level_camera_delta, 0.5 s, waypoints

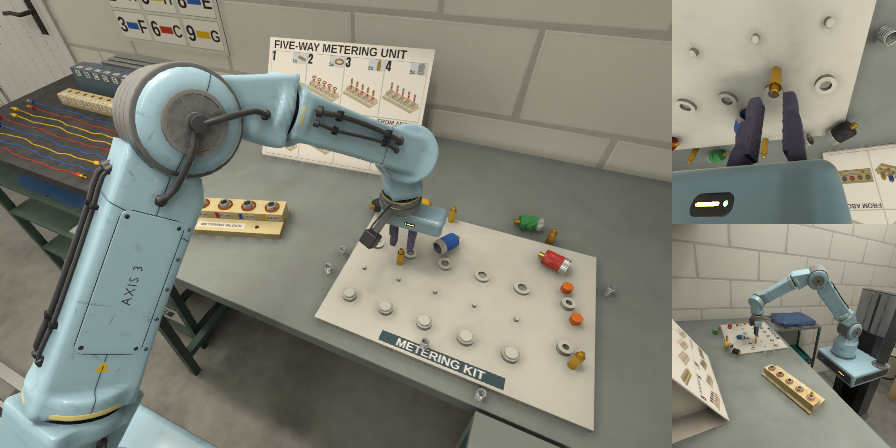R 86 522 479, 1 100 1, -91 0 42, 20. Base. Camera 599, -4 70 71, 100 5 0

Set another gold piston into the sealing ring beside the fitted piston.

R501528500498501502500 B500500500
